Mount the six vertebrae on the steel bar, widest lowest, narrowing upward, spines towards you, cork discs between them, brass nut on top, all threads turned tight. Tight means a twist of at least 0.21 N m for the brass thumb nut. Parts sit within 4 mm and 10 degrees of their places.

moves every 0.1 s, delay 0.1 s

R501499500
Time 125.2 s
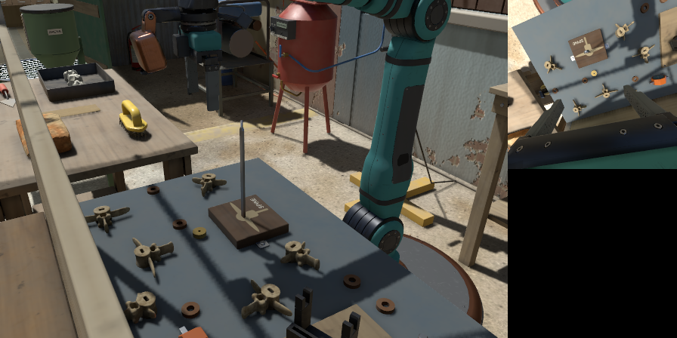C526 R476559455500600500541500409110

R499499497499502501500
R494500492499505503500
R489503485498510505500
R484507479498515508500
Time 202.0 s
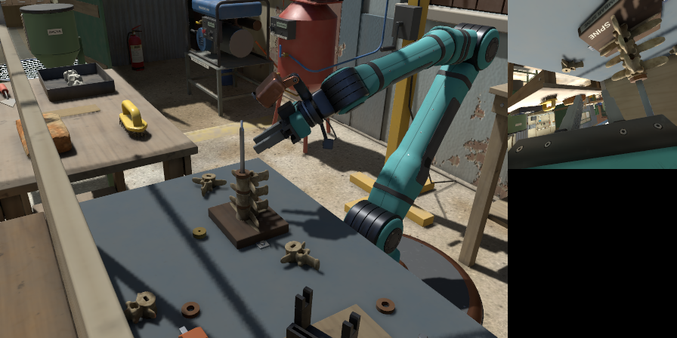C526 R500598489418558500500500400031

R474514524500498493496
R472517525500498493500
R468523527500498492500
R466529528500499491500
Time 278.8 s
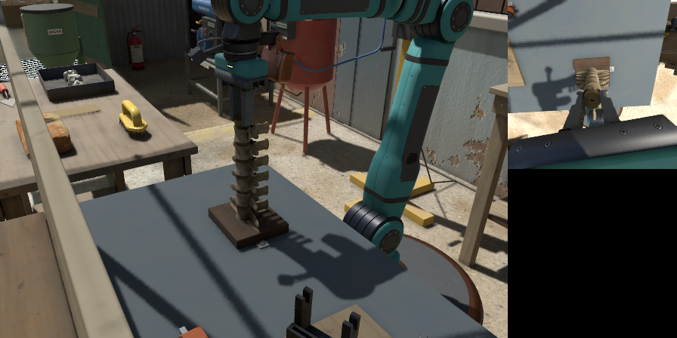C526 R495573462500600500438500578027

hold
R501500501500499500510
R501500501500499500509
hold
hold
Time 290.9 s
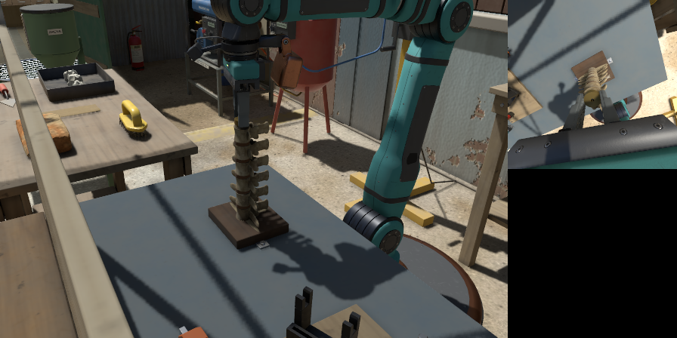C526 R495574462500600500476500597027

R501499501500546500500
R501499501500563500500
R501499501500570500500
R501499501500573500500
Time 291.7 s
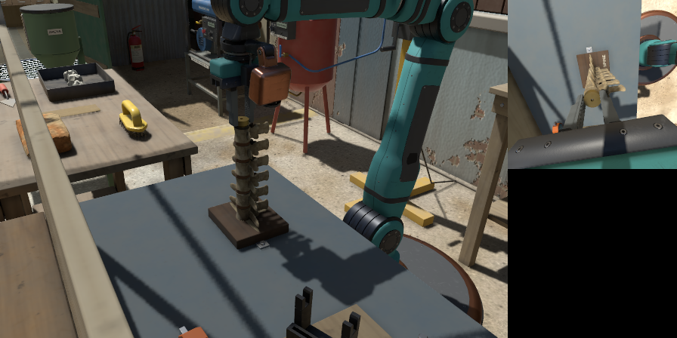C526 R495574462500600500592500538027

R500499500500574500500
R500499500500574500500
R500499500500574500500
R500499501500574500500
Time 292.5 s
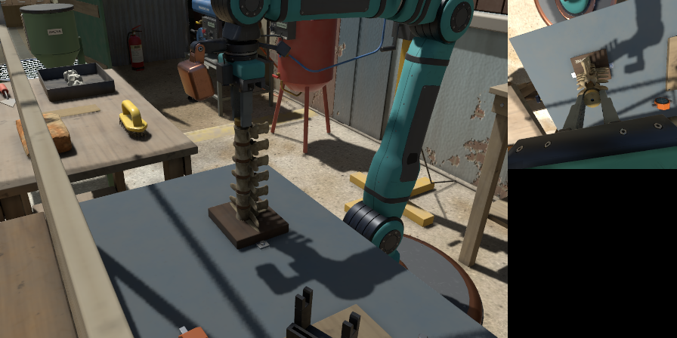C526 R495574462500600500528500404027

R500499501500574500500
R500499501500574500500
R500499501500574500500
R500499501500574500500
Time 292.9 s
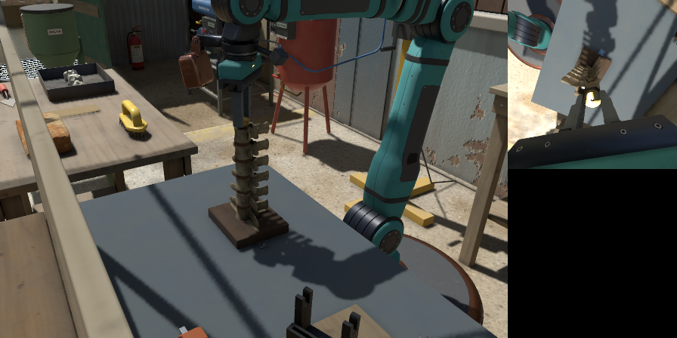C526 R495574462500600500448500415027

R500499501500574500500
R500499501500574500500
R500499501500574500500
R500499501500574500500
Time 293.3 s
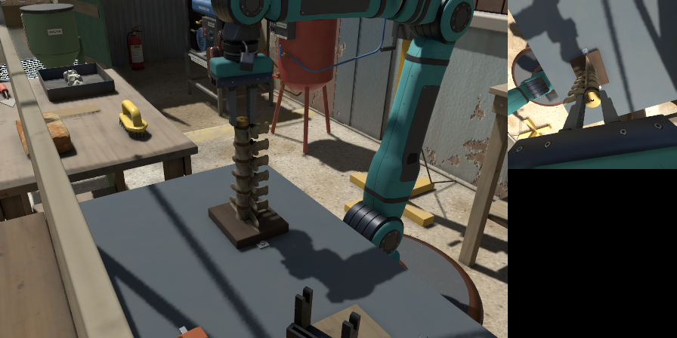C526 R495574462500600500402500482027

R500499501500574500500
R500499501500574500500
R500499501500571500500
R500499501500551500500
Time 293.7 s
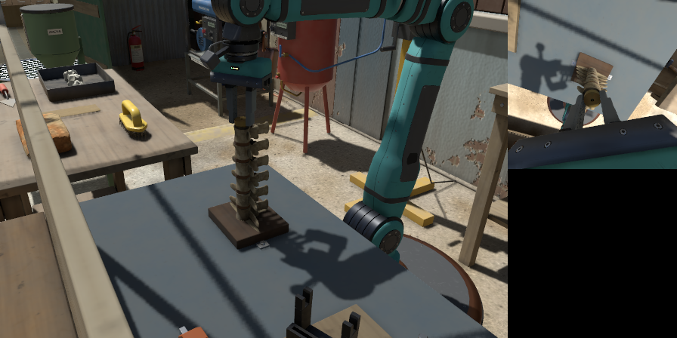C526 R495574462500600500420500560027

R501499501500529500500
hold
hold
hold
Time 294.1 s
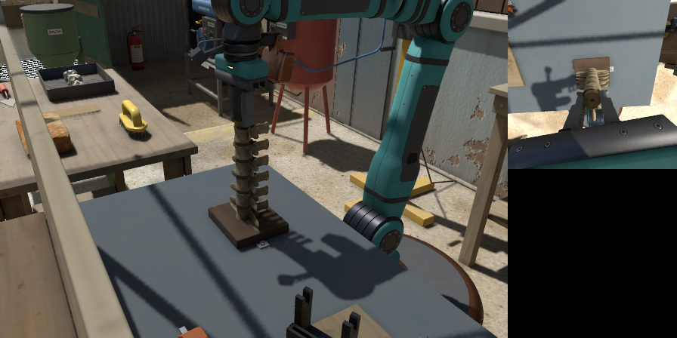C526 R495574462500600500438500578027

hold
R501499501500500500510
R501499501500500500509
hold
hold
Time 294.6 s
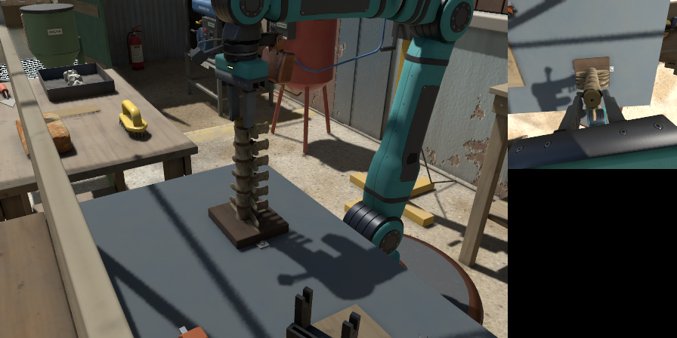C526 R495574462500600500438500578036

R500499500500487500500
R500499500500465500500
R501499501500445500500
R501499501500433500500
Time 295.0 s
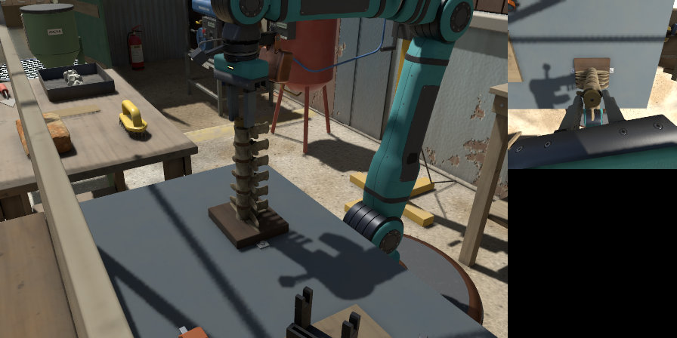C526 R494574462500600500423500563036

R501499501500428500500
R501499500500426500500
R501499500500426500500
R501499500500426500500
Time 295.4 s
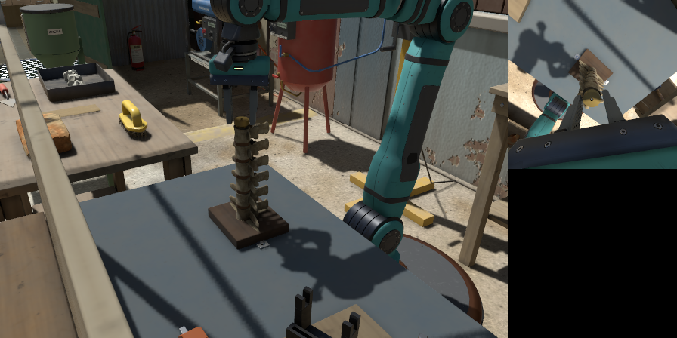C526 R495574462500600500401500488036

R501499501500426500500
R501499501500426501500
R501499501500426501500
R501499500500426501500
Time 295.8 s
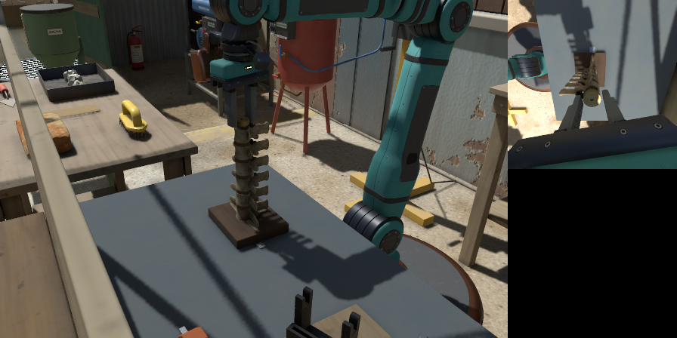C526 R495574463500600500442500419036

R501499500500426500500
R501499500500426500500
R501499501500426500500
R501499501500426500500
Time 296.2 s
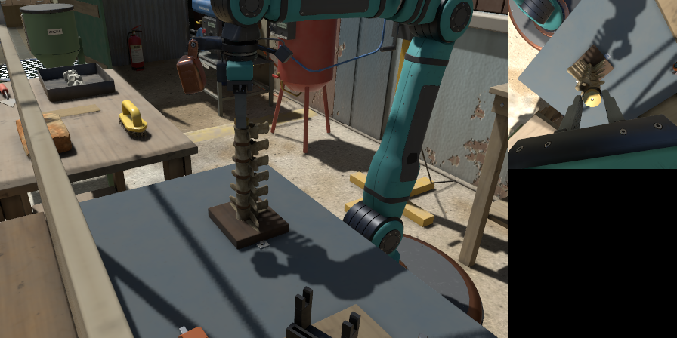C526 R495574462500600501521501402036

R501499501500426500500
R501499501500426500500
R501499500500426500500
R501499500500426499500
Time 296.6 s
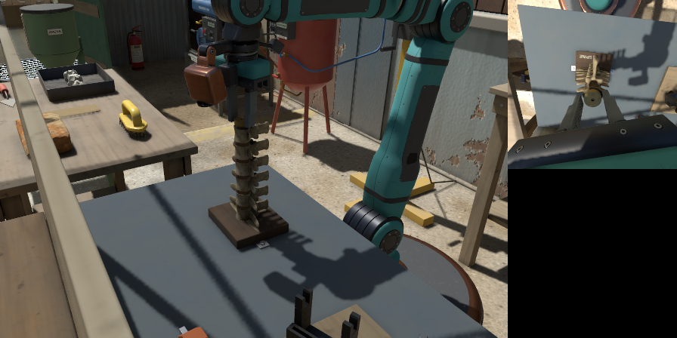C526 R495574463499600500587501451036

R501499500500426499500
R501499501500426499500
R501499501500426500500
R501499501500426500500
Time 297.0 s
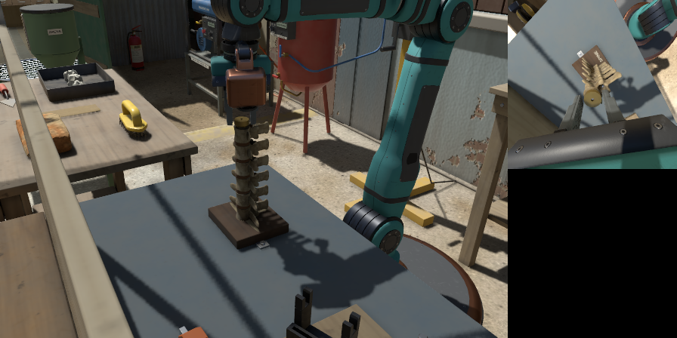C526 R495574462500600500595500531036

R501499500500426500500
R501499500500426500500
R501499500500426500500
R501499501500426500500
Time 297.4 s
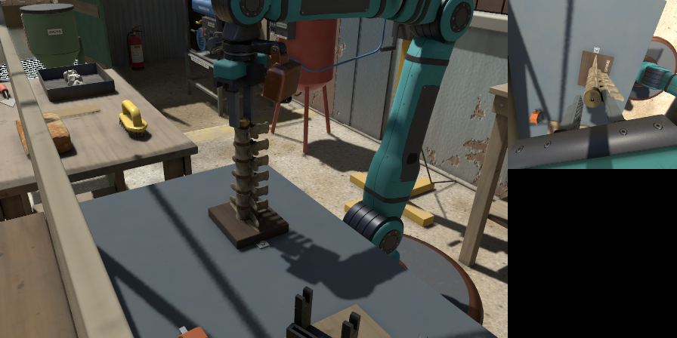C526 R495574462500600500540500591036

R500499501500438500500
R500499501500460500500
hold
R501499500
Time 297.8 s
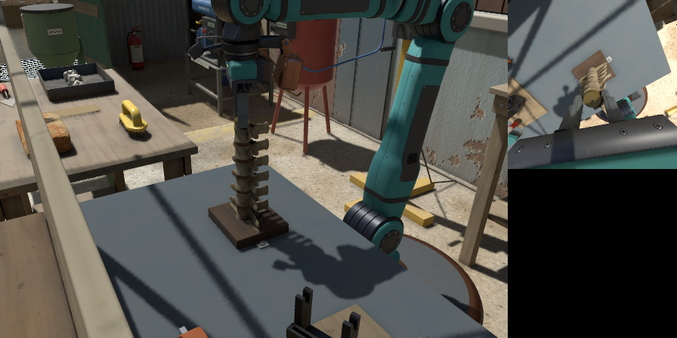C526 R494574463500600499478501598036

hold
hold
R501499501500500500464
hold
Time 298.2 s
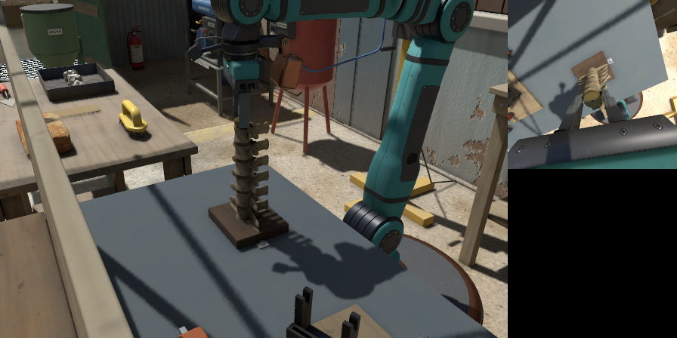C526 R495574462500600500475500597033

R501499501
hold
R501499501500513500500
R501499501500535500500
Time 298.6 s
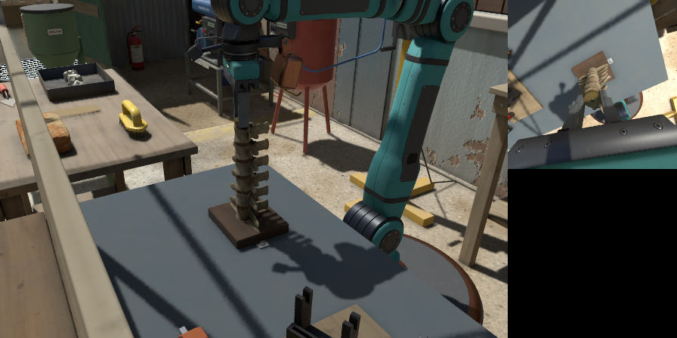C526 R495574462500600500478500597029

R501499501500556500500
R501499501500568500500
R501499501500572500500
R501499501500573500500
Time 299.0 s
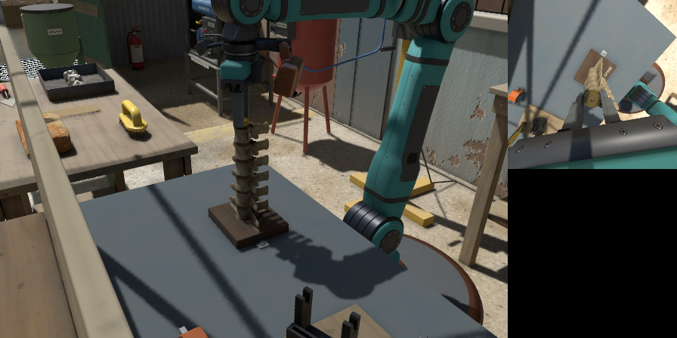C526 R495574462500600500544500590029

R501499501500574500500
R501499500500574500500
R501499500500574500500
R501499500500574500500
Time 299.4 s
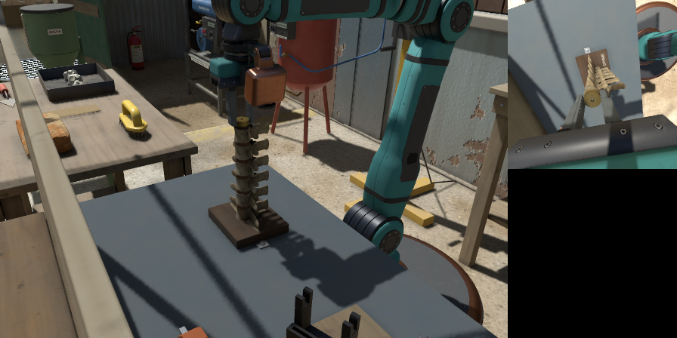C526 R495574463500600500596500528029

R500499500499574500500
R500499500499574500500
R500499500499574500500
R500499500500574500500
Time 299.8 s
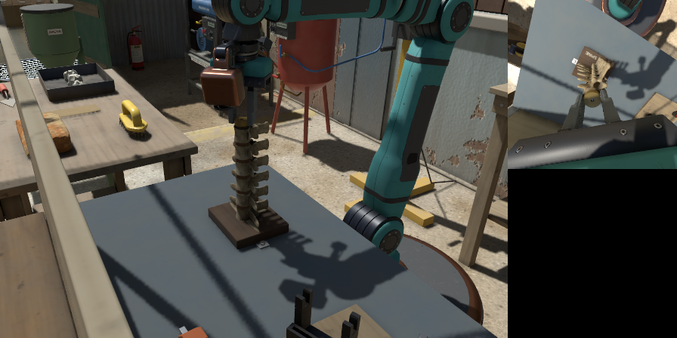C526 R495574463500600500585500448029

R500499500500574500500
R500499500500574500500
R500499500500574501500
R500499501500574501500
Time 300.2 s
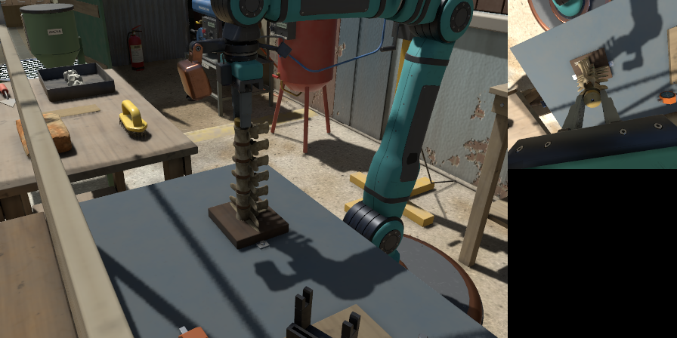C526 R495574462500600500518500402029

R500499501500574501500
R500499501500575501500
R500499501500575501500
R500499501500574501500
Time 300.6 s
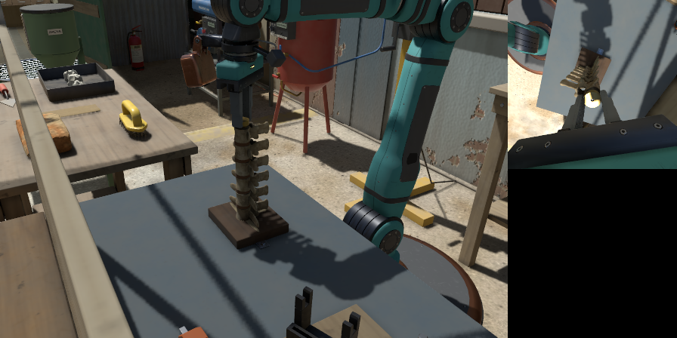C526 R495574462500600500439500421029

R500499501500574500500
R500499501500574500500
R500499501500574500500
R500499501500574500500
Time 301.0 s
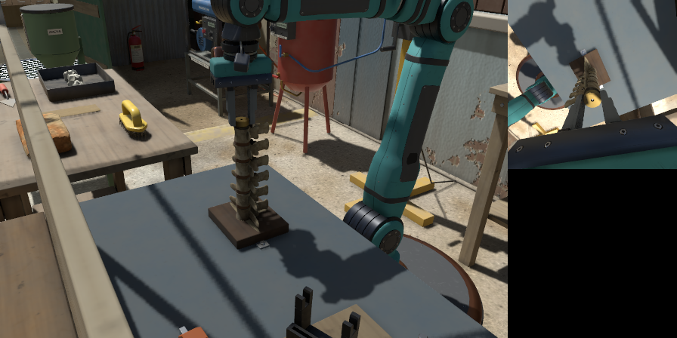C526 R495574462500600500400500492029

R500499501500574500500
R500499501500574500500
R501499501500562500500
R501499501500540500500
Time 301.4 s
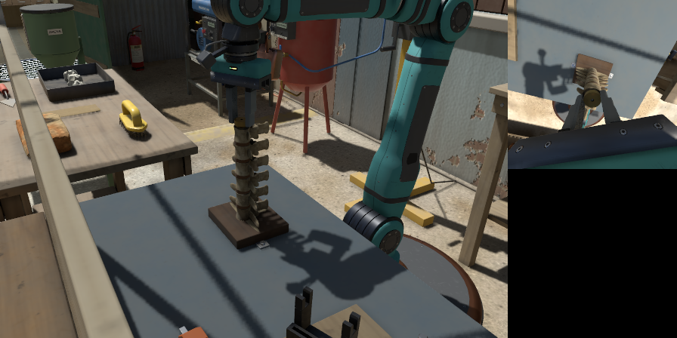C526 R495574462500600500426500567029

hold
hold
hold
hold
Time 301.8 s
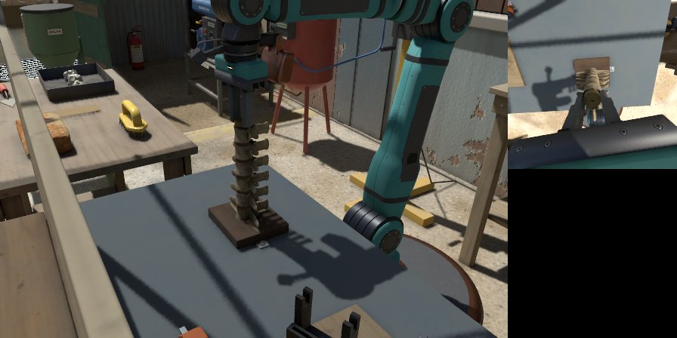C526 R495574462500600500438500578029

R501499501500500500510
R501499501500500500507
hold
hold
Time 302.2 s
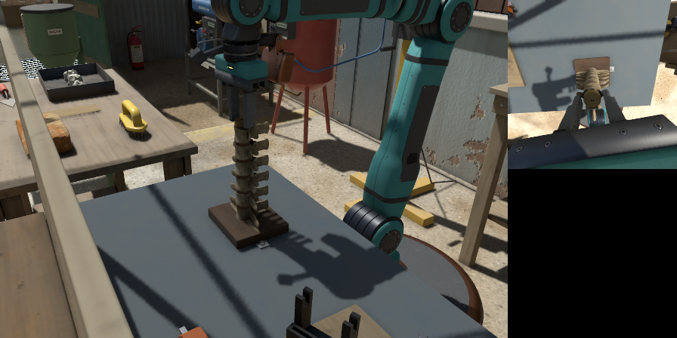C526 R495574462500600500438500578036

R501499501500496500500
R501499501500478500500
R501499501500457500500
R501499500500440500500
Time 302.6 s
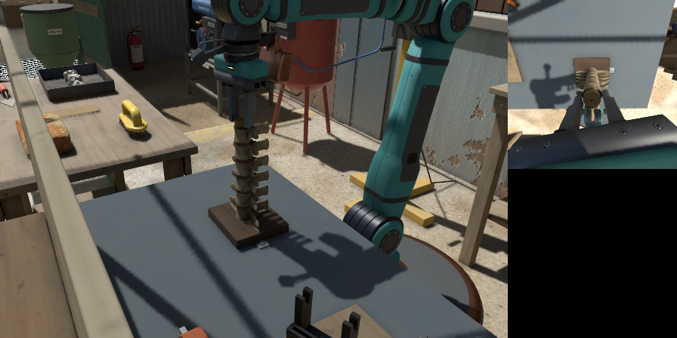C526 R495574463500600500424500564036

R501499500500433500500
R501499500500430500500
R501499501500429501500
R501499501500429501500
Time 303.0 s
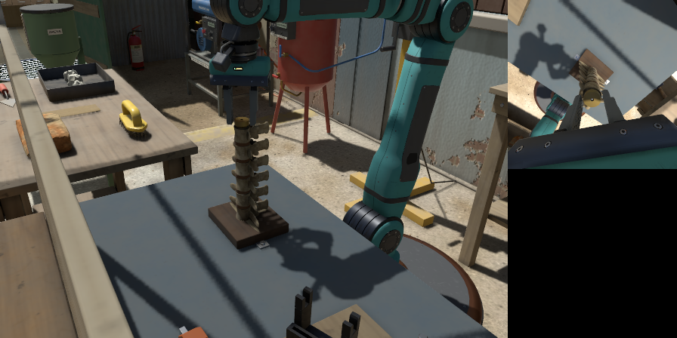C526 R495574462501600500400501493036

R501499501500429501500
R501499500500430500500
R501499500500430500500
R501499500500430500500
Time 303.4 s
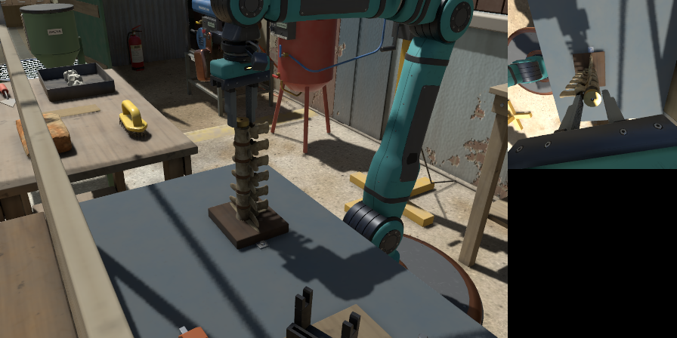C526 R495574462500600500435500424036

R501499501500429501500
R501499501500429501500
R501499501500429500500
R501499500500430500500
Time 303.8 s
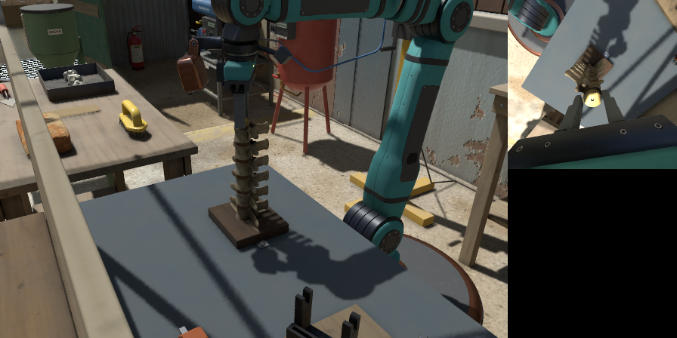C526 R495574463500600500510500400036

R500499500500430500500
R501499500499429500500
R501499501500429500500
R501499501500429500500
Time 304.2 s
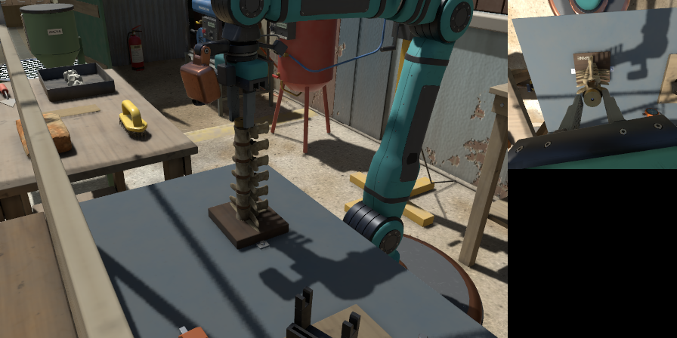C526 R495574462500600500578500437036

R501499501500430500500
R501499500500430500500
R501499500500430500500
R501499500500429500500
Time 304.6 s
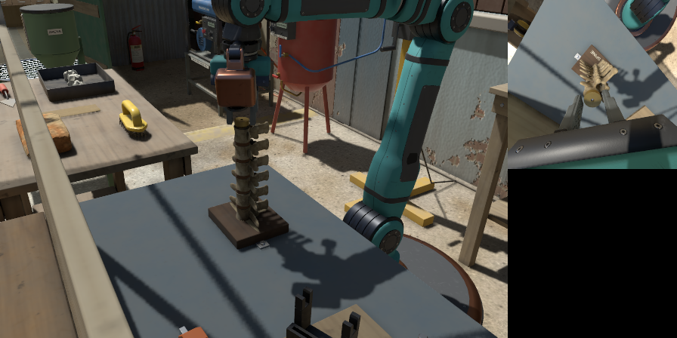C526 R495574462499600500599501512036

R501499501500429499500
R500499501500429499500
R500499501500429500500
R501499500500430500500
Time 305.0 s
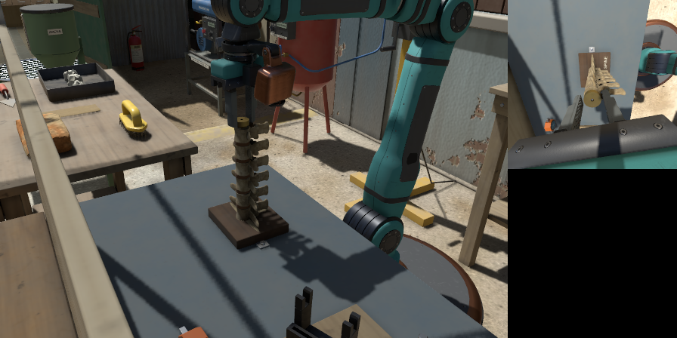C526 R495574463500600500561500580036

R501499500500430500500
R501499500500430500500
R501499501500433500500
R501499501500451500500
